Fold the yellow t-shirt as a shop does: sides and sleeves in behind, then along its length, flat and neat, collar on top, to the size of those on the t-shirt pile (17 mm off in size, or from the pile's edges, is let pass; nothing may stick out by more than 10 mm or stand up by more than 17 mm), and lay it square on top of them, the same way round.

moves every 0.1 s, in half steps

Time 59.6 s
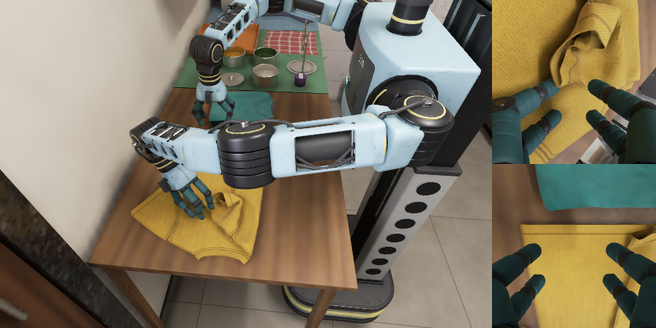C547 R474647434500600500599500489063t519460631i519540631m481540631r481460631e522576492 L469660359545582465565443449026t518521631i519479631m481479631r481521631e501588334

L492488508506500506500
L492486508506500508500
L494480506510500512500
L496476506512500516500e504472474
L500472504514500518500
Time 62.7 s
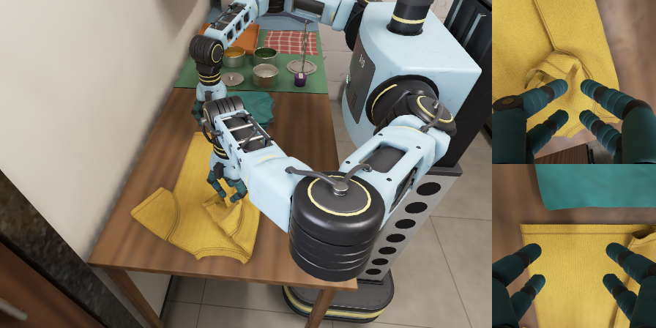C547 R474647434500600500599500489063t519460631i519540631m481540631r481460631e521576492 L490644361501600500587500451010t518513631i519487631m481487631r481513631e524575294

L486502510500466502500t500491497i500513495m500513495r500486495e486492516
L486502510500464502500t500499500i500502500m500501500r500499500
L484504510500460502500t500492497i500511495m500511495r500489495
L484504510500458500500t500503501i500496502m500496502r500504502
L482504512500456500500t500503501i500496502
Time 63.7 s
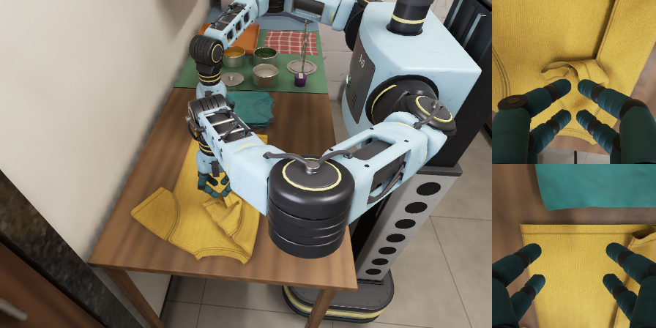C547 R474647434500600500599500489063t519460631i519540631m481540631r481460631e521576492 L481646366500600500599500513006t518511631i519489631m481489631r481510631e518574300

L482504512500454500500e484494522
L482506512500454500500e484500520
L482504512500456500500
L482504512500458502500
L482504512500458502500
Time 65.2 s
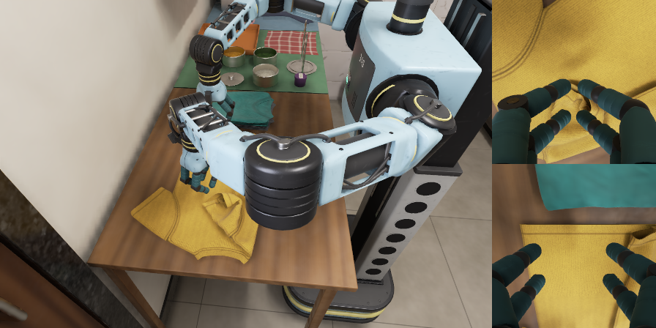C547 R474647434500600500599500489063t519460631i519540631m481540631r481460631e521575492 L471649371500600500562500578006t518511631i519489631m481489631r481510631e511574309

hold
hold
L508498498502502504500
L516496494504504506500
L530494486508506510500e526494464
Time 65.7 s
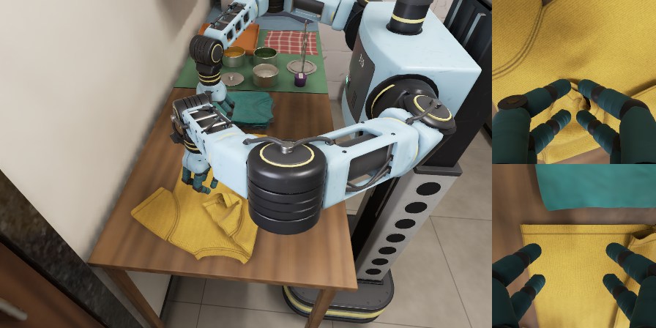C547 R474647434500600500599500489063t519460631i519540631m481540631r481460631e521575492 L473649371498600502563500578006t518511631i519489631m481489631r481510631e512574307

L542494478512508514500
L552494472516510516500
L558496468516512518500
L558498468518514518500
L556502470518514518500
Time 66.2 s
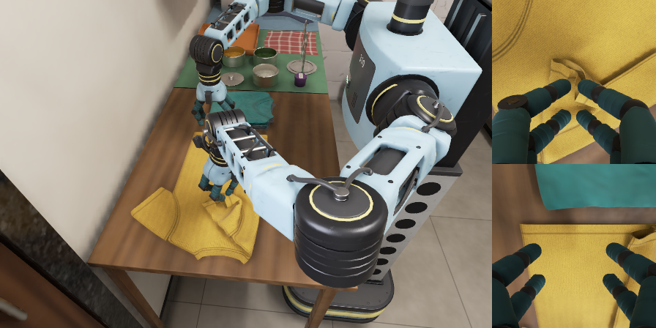C547 R474647434500600500599500489063t519460631i519540631m481540631r481460631e521575492 L483648364485598514569500572006t518511631i519489631m481489631r481510631e525576292

L552508470518514516500
L550512472516512516500
L544514474514512514500
L538516478512510512500
L530520480510508508500
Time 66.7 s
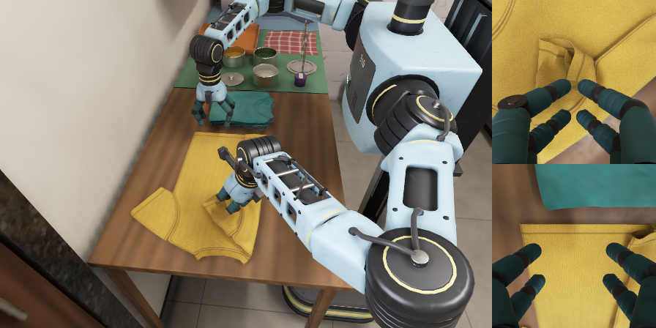C547 R474647434500600500599500489063t519460631i519540631m481540631r481460631e521576492 L493651359476593527576501565006t518511631i519489631m481489631r481510631e544584280

L524522484510506506500
L518524486508506504500
L514524490506504504500
L508522496
L502520502502502502500
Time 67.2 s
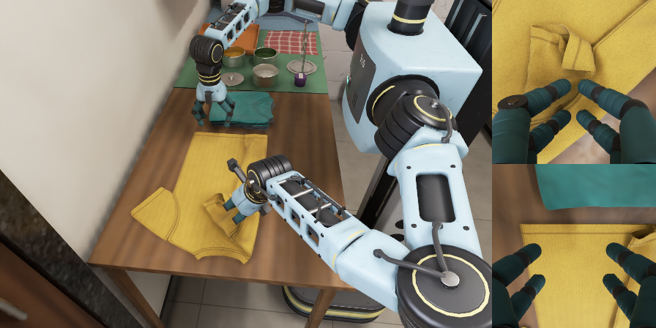C547 R474647434500600500599500489063t519460631i519540631m481540631r481460631e521576492 L495656356474591533578500563006t518511631i519489631m481489631r481510631e552587277

L498516508
L492512514500500502500
L486506518
L484502522
L480498526
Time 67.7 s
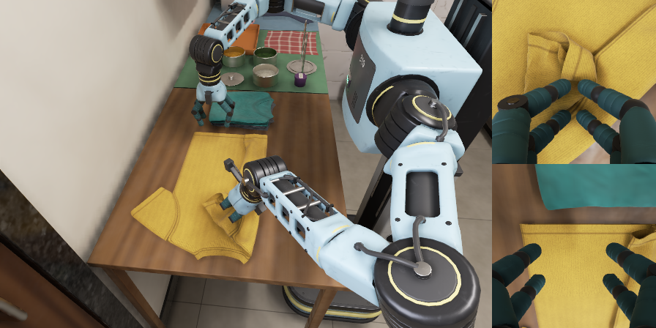C547 R474647434500600500599500489063t519460631i519540631m481540631r481460631e521575492 L493659360473591533578500563006t518511631i519489631m481489631r481510631e547587279

L480498528
L478498528
L478498528
L478498528
L480498528
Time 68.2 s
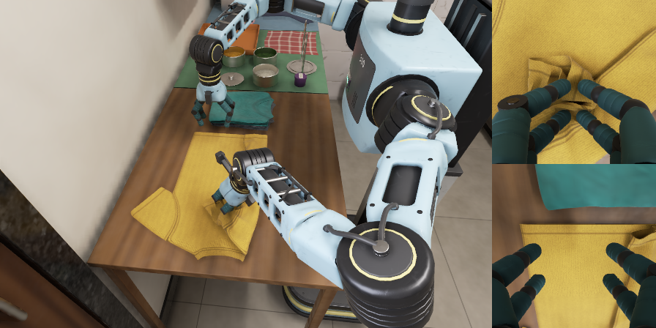C547 R474647434500600500599500489063t519460631i519540631m481540631r481460631e521575492 L487658365473591533578500563006t518511631i519489631m481489631r481510631e538585283

L482502526
L484502524
L486504524
L486504524
L486504522
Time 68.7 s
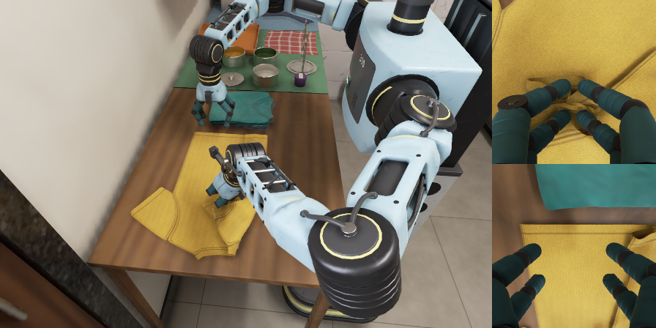C547 R474647434500600500599500489063t519460631i519540631m481540631r481460631e521575492 L483659371473591533578500563006t518511631i519489631m481489631r481510631e530584287

L486504520
L486502520
L486502522
L486502522
L486502522
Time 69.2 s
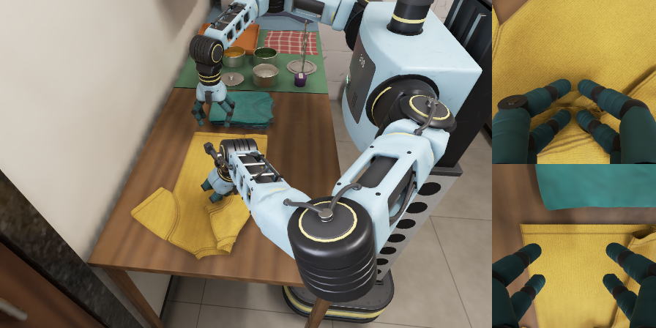C547 R474647434500600500599500489063t519460631i519540631m481540631r481460631e521575492 L480660375473591533578500563006t518511631i519489631m481489631r481510631e525584291

L486502522
L486504522
L486504522500502500500
L486502522
L484498522496500498500
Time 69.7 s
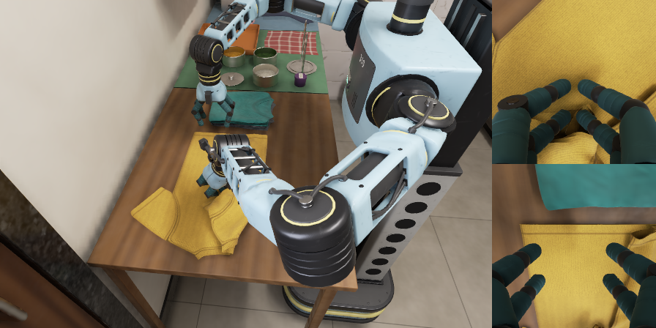C547 R474647434500600500599500489063t519460631i519540631m481540631r481460631e521575492 L476661380474591533578500562006t518511631i519489631m481489631r481510631e520584296

L484496522494498496500
L484490520492496494500
L486486520490494492500
L488482516486490490500
L488478512484488486500t500506500i500493500m500493500r500507500e470476544
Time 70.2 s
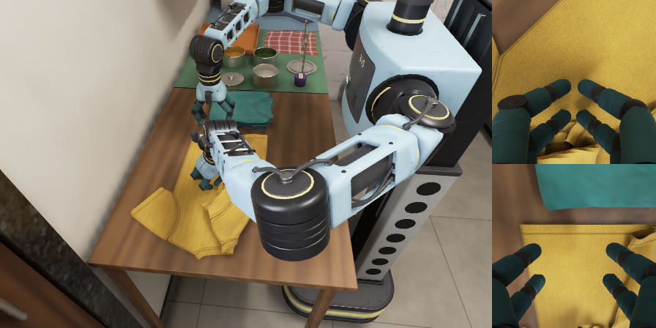C547 R474647434500600500599500489063t519460631i519540631m481540631r481460631e521575492 L473659384479595525575500566006t518511631i519489631m481489631r481510631e514582303

L490472508484486486500t500517500i500483500m500483500r500518500
L492470502484484484500
L496466496484482484500t500511500i500488500m500488500
L498464490484480484500
L502464484484480484500r500502500
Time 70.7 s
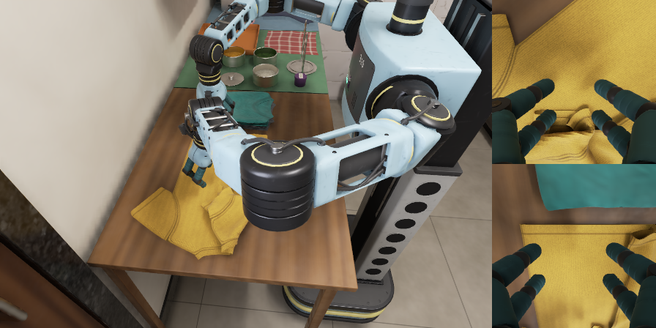C547 R474647434500600500599500489063t519460631i519540631m481540631r481460631e521576492 L471652383488599511566500575039t518528631i519473631m481473631r481528631e510577310

L504464480486480484500
L504464478488482486500
L506468476490482488500
L506470478492484490500
L506474480494486490500
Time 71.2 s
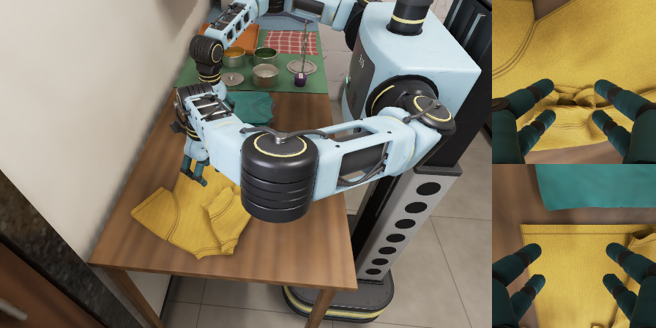C547 R474647434500600500599500489063t519460631i519540631m481540631r481460631e521576492 L472645378497600502555500583039t518528631i519472631m481472631r481528631e510574311

L506480484494490494500
L504488488496494496500
L502494494498496498500
L502496498
hold
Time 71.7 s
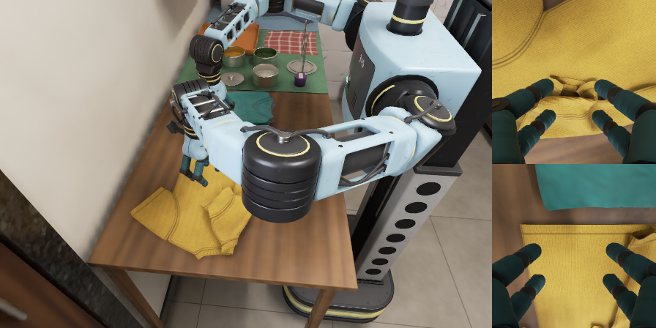C547 R474647434500600500599500489063t519460631i519540631m481540631r481460631e521576492 L473643376500600500552500586039t518528631i519472631m481472631r481528631e511573310

hold
L500504498500502502500t500497500i500505499m500504499r500496499
L496510494502504504500t500488497i500519495m500518495r500482495
L492520488506508508500t500496500i500507499m500507499r500493499
L490528482508510512500t500486496i500520493m500521493r500479493
L488536478510512516500t500504501i500493502m500493502r500506502
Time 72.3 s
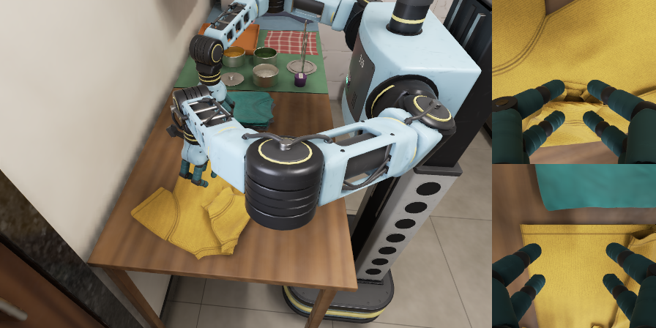C547 R474647434500600500599500489063t519460631i519540631m481540631r481460631e521576492 L471646374496600503555500584019t518520630i519484629m481484629r481517629e512575308

L488538478510512516500t500504501e516516472
L490538478510512516500m500488504r500512504e518512472
L492534482512512514500e520516470
L496530484510510514500
L498524488510510512500
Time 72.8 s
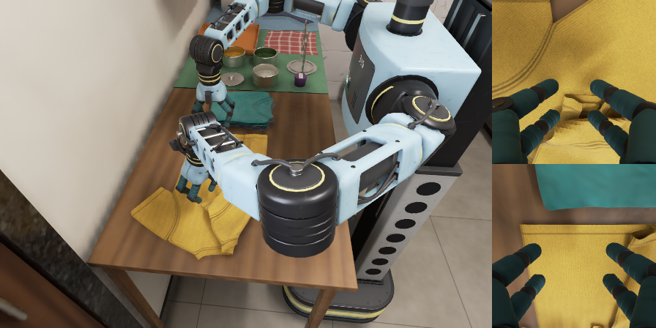C547 R474647434500600500599500489063t519460631i519540631m481540631r481460631e521576492 L468654370485598512562500578030t518523631i519477631m481477631r481523631e516578301

L502520492508508510500
L504518494506506508500
L506516496504504506500
L506516498
L506516498502502502500
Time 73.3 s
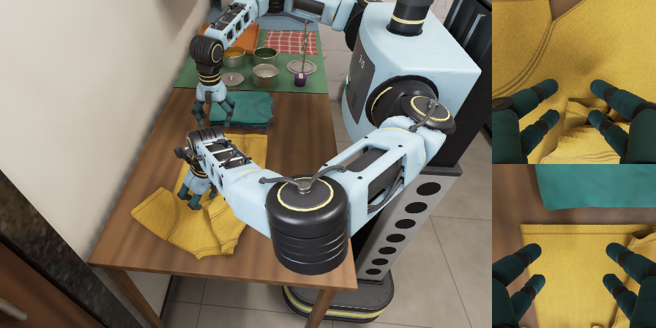C547 R474647434500600500599500489063t519460631i519540631m481540631r481460631e521576492 L468659368481597517566500575031t518524631i519477631m481477631r481524631e518581298

L504514500
L504514500
L504512500
L504510500
L502506500
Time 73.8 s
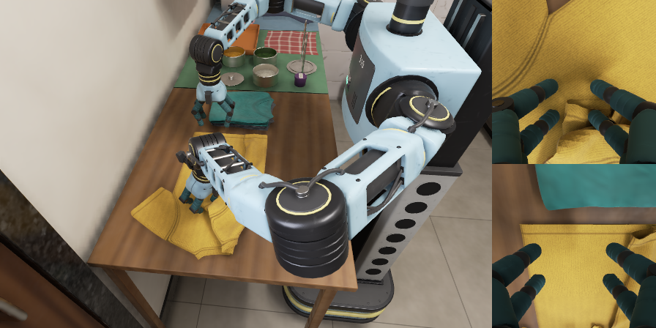C547 R474647434500600500599500489063t519460631i519540631m481540631r481460631e521576492 L469662368480596518566500575031t518524631i519477631m481477631r481524631e519582298

hold
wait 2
Lt500498500i500504499m500505499r500495499
Lt500490497i500516495m500517495r500483495
Lt500496499i500507498m500507498r500493498
Lt500488496i500518494m500518493r500482493
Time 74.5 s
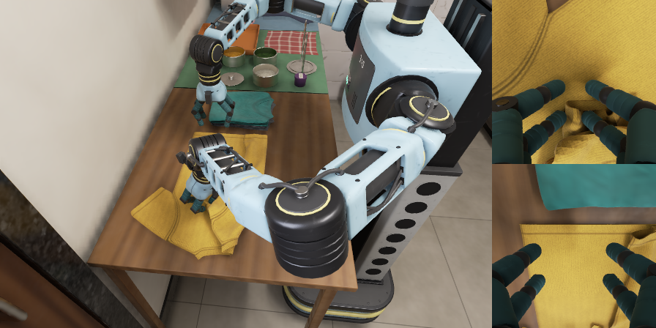C547 R474647434500600500599500489063t519460631i519540631m481540631r481460631e521576492 L469662368480596518566500575015t518517629i519486628m481486629r481514629e518583298

Lt500501501i500498501m500499501r500501501
Lt500494498i500509497m500510497r500490497
Lt500503502i500496503m500496503r500503503
Lt500503502i500493503m500492503r500508503
Li500495503m500496502r500504502
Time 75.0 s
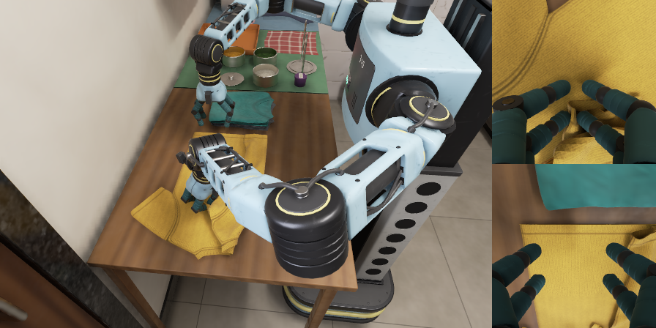C547 R474647434500600500599500489063t519460631i519540631m481540631r481460631e521576492 L469662368480596518566500575013t518516630i519487629m481487629r481513629e518583298

Lt500495499i500508498m500509497r500491497
Lt500499500i500502500m500502500r500498500
Lt500490496i500514494m500514494r500486494
Lt500501502i500494503m500493503r500507503
Lt500502502m500492503r500508503
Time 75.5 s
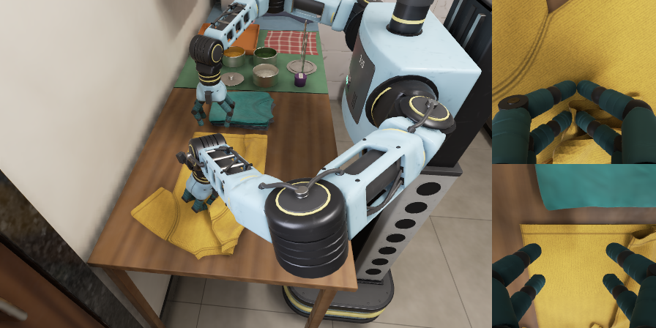C547 R474647434500600500599500489063t519460631i519540631m481540631r481460631e521576492 L469662368480596518566500575003t518512629i519493628m481490629r481510629e518583298

Lt500504502i500495503m500498502r500502502
Lt500493497i500511495m500512495r500488495
Lt500496498i500506498m500506498r500494498
Lt500490496i500514494m500514494r500486494
Lt500500502i500498503m500496502r500504502
Li500498503
Lt500500502i500499503
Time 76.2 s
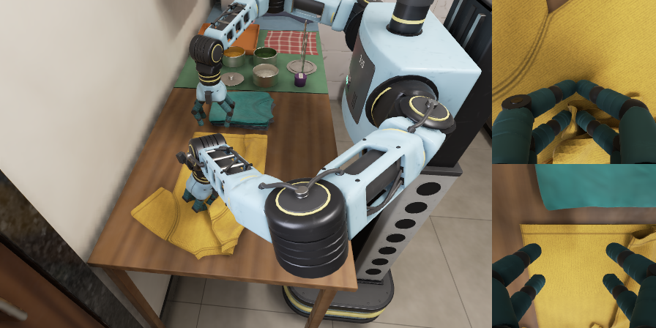C547 R474647434500600500599500489063t519460631i519540631m481540631r481460631e521576492 L469662368480596518566500575000t518510631i519494630m481489631r481510630e518583298

Lt500497501i500502501
Lt500496500i500504500
Lt500495500i500505500
Lt500494500i500505500
Li500506499
Lt500494499i500504499m500501500r500499500
Lt500488494i500518491m500515494r500486494
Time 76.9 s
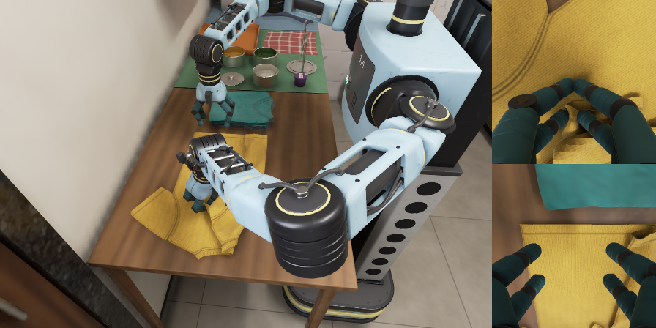C547 R474647434500600500599500489063t519460631i519540631m481540631r481460631e521576492 L469662368480596518566500575000t518506633i519494633m481488631r481511631e518583298

Lt500479487i500532479m500529484r500472484
Lt500471479i500542465m500538472r500463473
Lt500472480i500542465m500536473
Lt500473481
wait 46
L504496502
L504490502
L504482502
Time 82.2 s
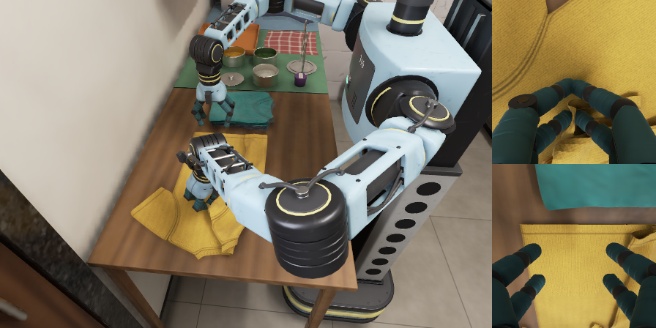C547 R474647434500600500599500489063t519460631i519540631m481540631r481460631e521576492 L469662368480596518566500575000t518503631i519494633m481492630r481507629e519582298

L504474502
L506468502
L508462502
L510458502
L512456500498498498500e504482498
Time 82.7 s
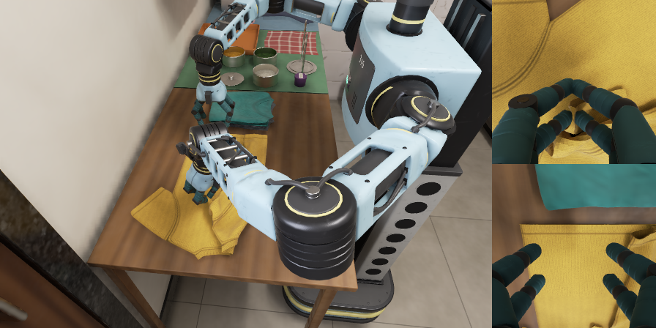C547 R474647434500600500599500489063t519460631i519540631m481540631r481460631e521576492 L470654368480596518566500575000t518503631i519494633m481492630r481507629e520580296

L514456500e504476500
L516458500498498498500e504480500
L518458502498498498500
L522460500498496496500
L524460500498496496500
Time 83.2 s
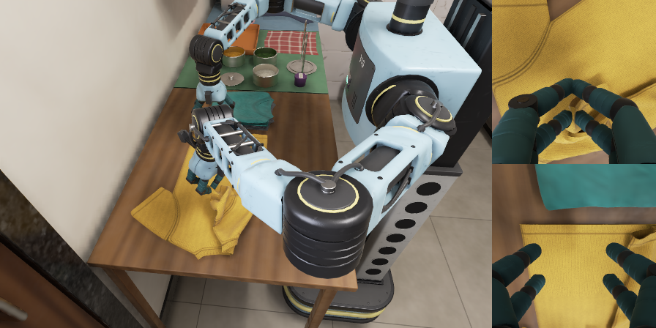C547 R474647434500600500599500489063t519460631i519540631m481540631r481460631e521576492 L474645368481597516564500577000t518503631i519494633m481492630r481507629e522576295

L526462500496496496500
L528462500496496496500
L528462500496496496500
L530464500496496496500
L532466500496496496500
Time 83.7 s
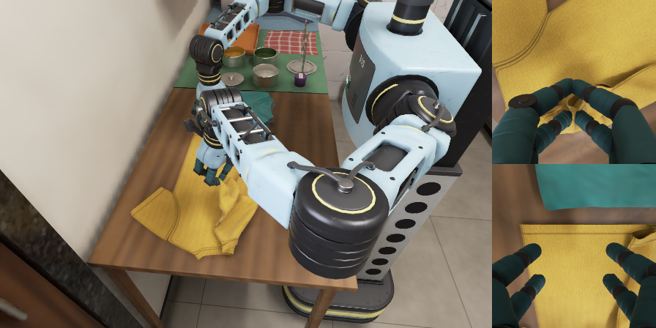C547 R474647434500600500599500489063t519460631i519540631m481540631r481460631e521576492 L480637368483598513562500579000t518503631i519494633m481492630r481507629e524574294

L536468498496496494500
L540470498496496494500
L546472496494494492500
L548472494494492492500
L552472492492490490500
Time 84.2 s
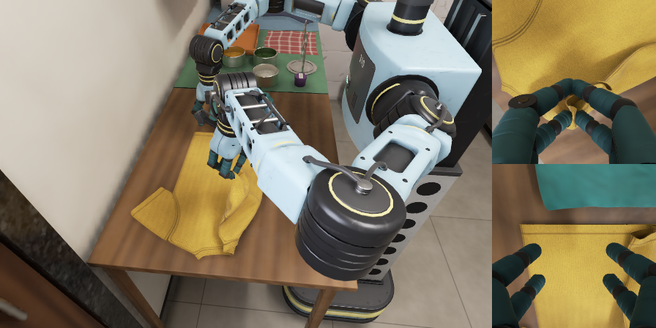C547 R474647434500600500599500489063t519460631i519540631m481540631r481460631e521576492 L489631367487599509558500581000t518503631i519494633m481492630r481507629e526572292

L554476492492490488500e508484498
L550478492492490488500e506486498
L546482492494490490500e506488500
L536486494494492492500
L528490496496494494500
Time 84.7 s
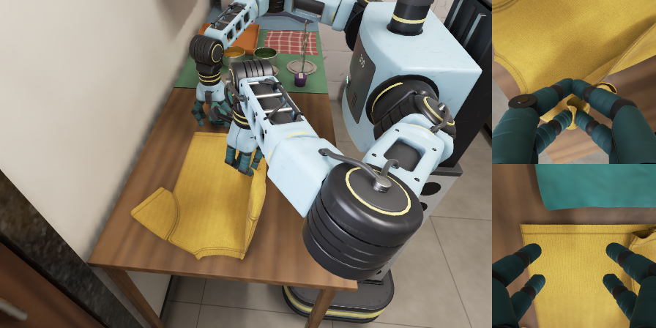C547 R474647434500600500599500489063t519460631i519540631m481540631r481460631e521576492 L498627365494600503552500585000t518503631i519494633m481492630r481507629e528569291

hold
hold
L504500500500500498500
hold
hold
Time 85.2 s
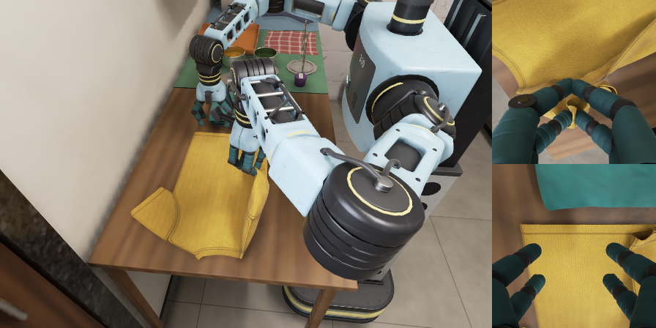C547 R474647434500600500599500489063t519460631i519540631m481540631r481460631e521576492 L500626364495600503552500586000t518503631i519494633m481492630r481507629e529569291

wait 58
L506498500498500498500
L510500496498498496500
L518502492496498494500
L524504488494496492500
L530506486492496488500
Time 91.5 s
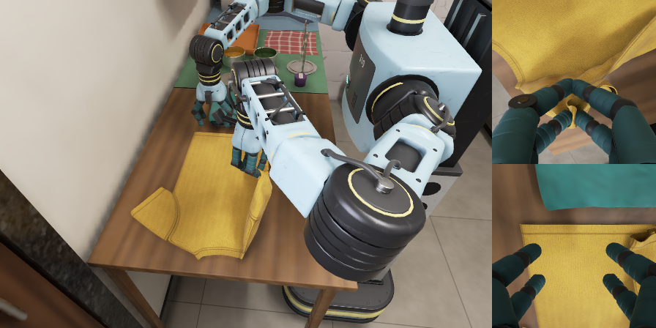C547 R474647434500600500599500489063t519460631i519540631m481540631r481460631e521576492 L502627363499600501551500586000t518503631i519494633m481492630r481507629e529569291

L532508484492496488500
L532510484492496488500
L530512482494496488500
L530514482494496488500
L528516480494498488500
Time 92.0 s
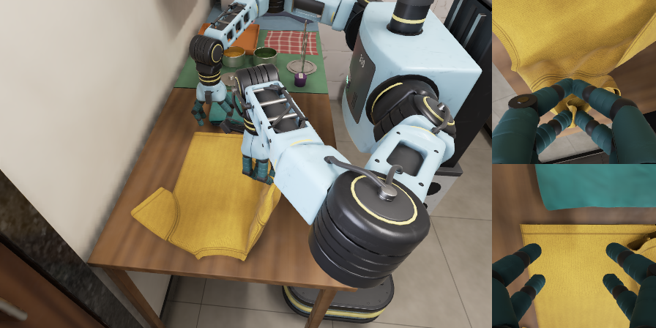C547 R474647434500600500599500489063t519460631i519540631m481540631r481460631e521576492 L509629359508600496548500588000t518503631i519494633m481492630r481507629e530571290

L526520480494498490500
L526524480494500490500
L526528478494500490500
L528532476494500490500
L526532476496500492500
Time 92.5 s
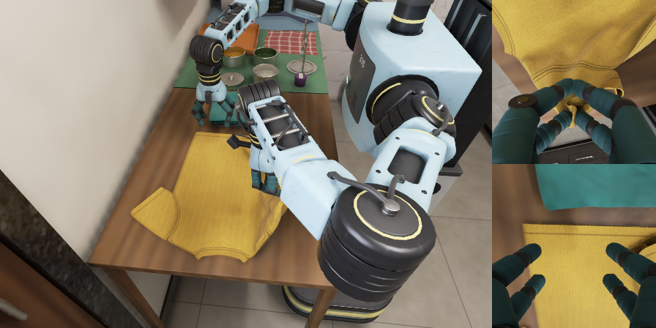C547 R474647434500600500599500489063t519460631i519540631m481540631r481460631e521576492 L514635354515598492548500588000t518503631i519494633m481492630r481507629e532574287

L524532478496500492500
L520526484
L514518488496500496500
L508510494
hold
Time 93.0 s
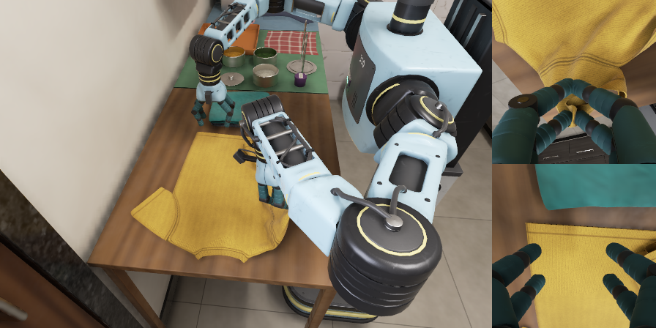C547 R474647434500600500599500489063t519460631i519540631m481540631r481460631e521576492 L518640350520597490548500588000t518503631i519494633m481492630r481507629e534577285

hold
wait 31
Rt500501500i500499500m500499500r500501500
R512500500t500503500i500495500m500495500r500505500
R522498496t500507499i500489499m500489499r500511499
R532498494t500504500i500495500m500495500r500505500
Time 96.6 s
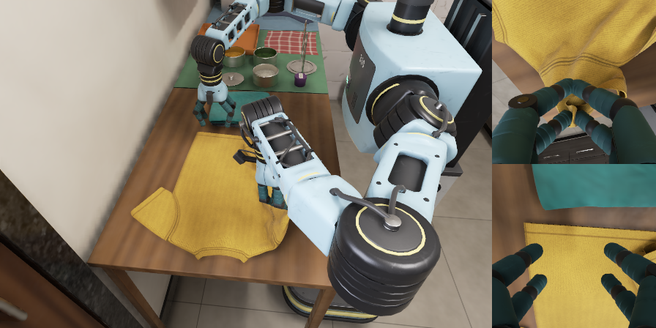C547 R476647433500600500599500489057t519463631i519536631m481536631r481464631e522575493 L518641350520597489548500588000t518503631i519494633m481492630r481507629e534577286

R540496492t500499500i500502500m500502500r500498500
R546498492
R550498490
R552496490
R556496488e508488510
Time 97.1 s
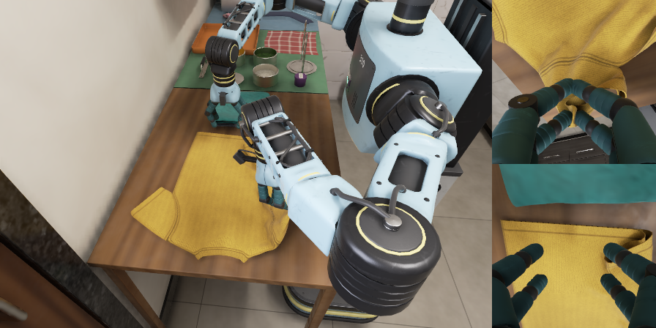C547 R485647431500600500599500489059t519462631i519537631m481537631r481463631e524575496 L518641350520597489548500588000t518503631i519494633m481492630r481507629e534577286

R558496488
R558498488
R556498488
R554498490
R550498490
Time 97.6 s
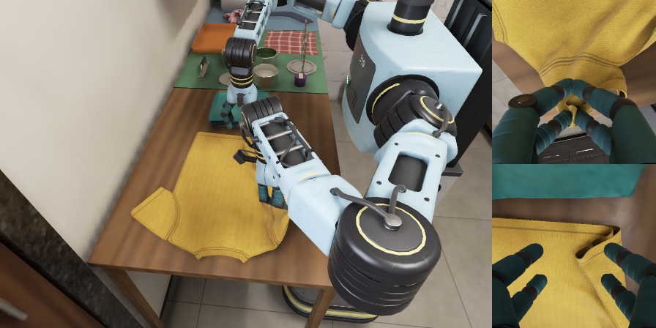C547 R497646428500600500599500489059t519462631i519537631m481538631r481462631e525573497 L518641350520597489548500588000t518503631i519494633m481492630r481507629e534577286

R546498492
R540498492
R534498494
R522498496
hold
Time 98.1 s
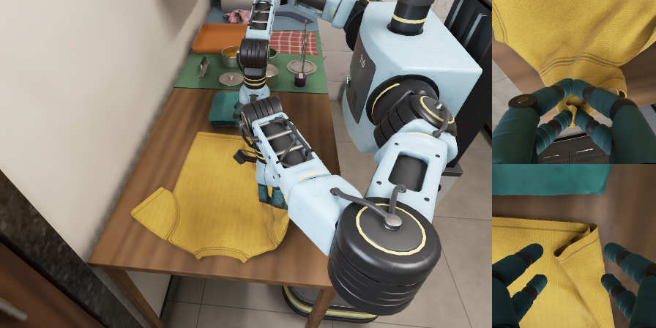C547 R505646427500600500599500489059t519462631i519537631m481538631r481462631e526572498 L518641350520597489548500588000t518503631i519494633m481492630r481507629e534577286

hold
hold
hold
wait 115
R502504498498496500500t500508500i500492500m500492500r500508500
R500510494494492500500t500512500i500488500m500488500r500512500e500502500
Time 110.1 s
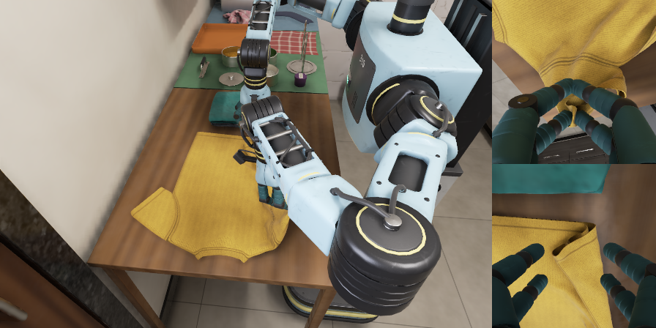C547 R505646426500600499600500491053t519465631i519535631m481535631r481465631e525572498 L518641350520597489548500588000t518503631i519494633m481492630r481507629e534577286

R496516492492488500500t500512500i500488500m500488500r500512500
R494518490490486500500t500503500i500494500m500494500r500506500
R494522488490484500500t500512497i500481495m500481495r500519495
R494524486488482500500t500504500i500494499m500494499r500506499
R492526486488480500500t500514496i500480493m500480493r500520493
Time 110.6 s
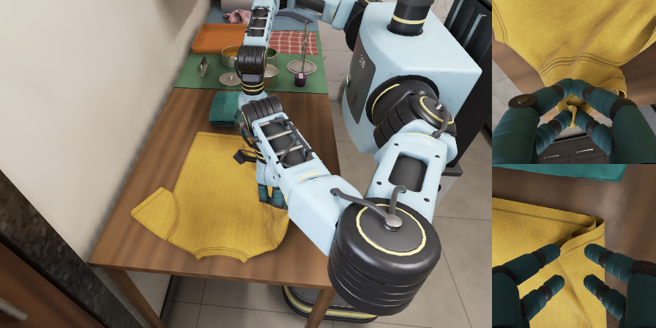C547 R504651423501600492600499502022t519479630i519518629m481518629r481482629e525575498 L518641350520597489548500588000t518503631i519494633m481492630r481507629e534577286

R492528484486480500500t500497502i500506502m500506502r500494502
R492528484486480500500
R492528484484480500500
R492526484486478498500
R492526486486480500500
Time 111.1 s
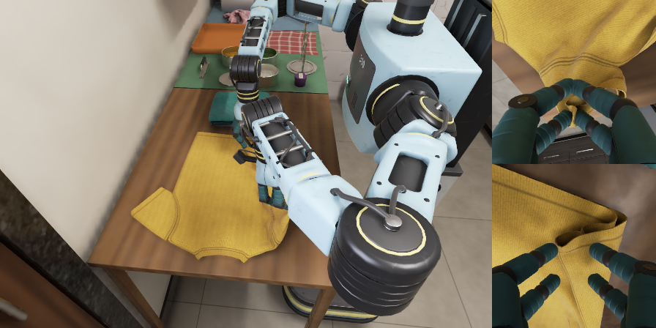C547 R502657419505598482598499519030t519476631i519523631m481523631r481477631e524581498 L518641350520597489548500588000t518503631i519494633m481492630r481507629e534577286

R494524486488482500500
R494522488488484500500
R494518490490486500500
R496516492492488500500
R498510494
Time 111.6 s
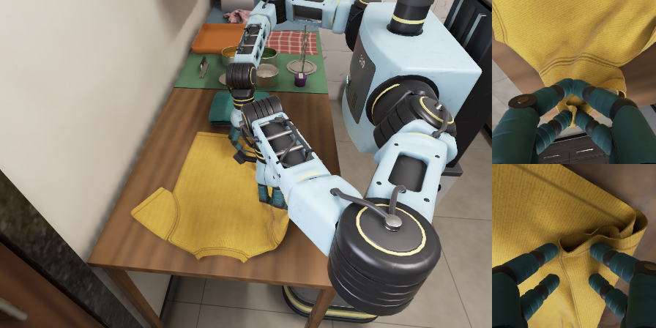C547 R500662417508597476596500530031t519476631i519524631m481524631r481476631e524586498 L518641350520597489548500588000t518503631i519494633m481492630r481507629e534577286

hold
hold
Rt500501500
Rt500509498i500488497m500488497r500512497
Rt500517494i500476491m500476491r500523491
Rt500521491i500469486m500469486r500531486
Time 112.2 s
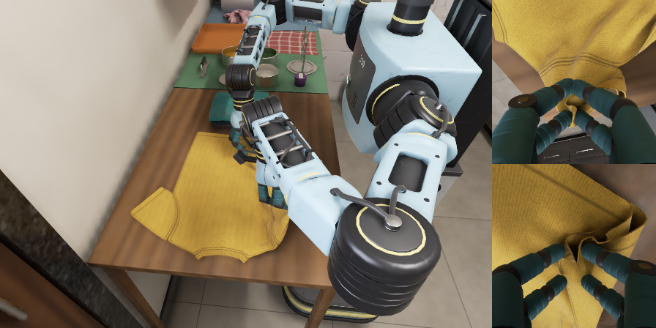C547 R500662416508597475595500530006t519488628i519510627m481510627r481489627e524586498 L518641350520597489548500588000t518503631i519494633m481492630r481507629e534577286

Rt500517493i500475488m500475488r500525488
Rt500508498i500489496m500489496r500511496
Ri500489496
Rt500512495i500484492m500485492r500515493
Rt500515493i500480489m500480489r500520489
Rt500520490i500474483m500474483r500526484
Rt500520489i500473481m500473482r500526482
Rt500521488i500472481m500473481r500527481
Rm500472480
